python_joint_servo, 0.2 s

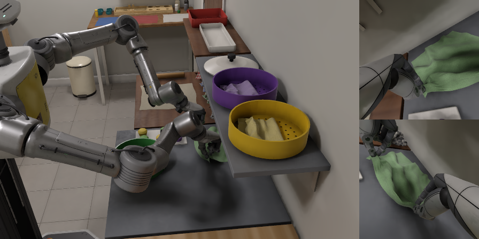R joints 67 23 -81 82 38 -53 60, 716 72 41, 1 0 -100, 88 48 1, 0, tips 17 43 133, 18 59 134, 7 48 68, -11 47 60. L joints 82 57 -118 104 30 -50 117, 691 272 39, 1 0 -100, -97 -26 -1, 0, tips 17 -43 133, 18 -58 134, 7 -49 67, -11 -46 60. Torso joints 735. Base. Camera 525 -1027 919, 6 84 -54, 100 -9 -3
right.servo_j([1.167, 0.399, -1.408, 1.427, 0.662, -0.919, 1.039])
right.gripper.move(0.000)
right.move_thumb(0.017, 0.043, 0.133)
right.move_index(0.018, 0.059, 0.134)
right.move_middle(0.007, 0.048, 0.068)
right.move_ring(-0.011, 0.047, 0.060)
left.servo_j([1.424, 0.992, -2.053, 1.811, 0.530, -0.876, 2.037])
left.gripper.move(0.000)
left.move_thumb(0.017, -0.043, 0.133)
left.move_index(0.018, -0.058, 0.134)
left.move_middle(0.007, -0.049, 0.067)
left.move_ring(-0.011, -0.046, 0.060)
torso.move(0.735)
base.move(0.000, 0.000, 0.000)

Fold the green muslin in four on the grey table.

right.servo_j([1.148, 0.480, -1.408, 1.489, 0.658, -0.892, 1.010])
right.move_thumb(0.018, 0.054, 0.129)
right.move_index(0.020, 0.048, 0.130)
left.servo_j([1.433, 0.937, -2.044, 1.833, 0.524, -0.934, 2.081])
left.move_thumb(0.019, -0.054, 0.129)
left.move_index(0.019, -0.048, 0.130)
left.move_middle(0.007, -0.048, 0.068)
torso.move(0.736)
base.move(0.000, 0.000, 0.001)
